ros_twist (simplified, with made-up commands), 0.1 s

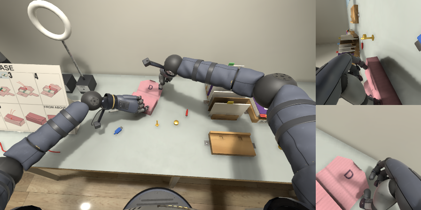R 648 -28 865, -8 21 -97, 99 -10 -10, 12, tips 17 28 105, 18 66 106, 6 44 73, -10 40 65, -21 39 58. L 543 79 844, 68 -31 -66, 41 91 -1, 52, tips 12 -1 125, 13 -92 125, 6 -43 73, -10 -41 65, -22 -39 59. Base. Camera 123 -3 1409, 59 -2 -81, -3 -100 0

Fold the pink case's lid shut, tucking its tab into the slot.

right_twist: {linear: {x: 0.024, y: -0.067, z: -0.099}, angular: {x: 0.59, y: -0.02, z: 0.40}}
right_gripper: {position: 0.007}
right_thumb: {thumb_x: -0.008, thumb_y: -0.159, thumb_z: 0.061}
right_index: {index_x: -0.022, index_y: 0.143, index_z: 0.083}
right_middle: {middle_x: 0.000, middle_y: 0.000, middle_z: 0.027}
right_ring: {ring_x: 0.000, ring_y: 0.000, ring_z: 0.027}
right_little: {little_x: -0.001, little_y: 0.000, little_z: 0.032}
left_twist: {linear: {x: 0.000, y: 0.000, z: 0.000}, angular: {x: 0.00, y: 0.00, z: 0.00}}
left_gripper: {position: 0.052}
left_thumb: {thumb_x: 0.000, thumb_y: 0.000, thumb_z: 0.000}
left_index: {index_x: 0.000, index_y: 0.000, index_z: 0.000}
left_middle: {middle_x: 0.000, middle_y: 0.000, middle_z: 0.000}
left_ring: {ring_x: 0.000, ring_y: 0.000, ring_z: 0.000}
left_little: {little_x: 0.000, little_y: 0.000, little_z: 0.000}
cmd_vel: {linear: {x: 0.000, y: 0.000}, angular: {z: 0.00}}
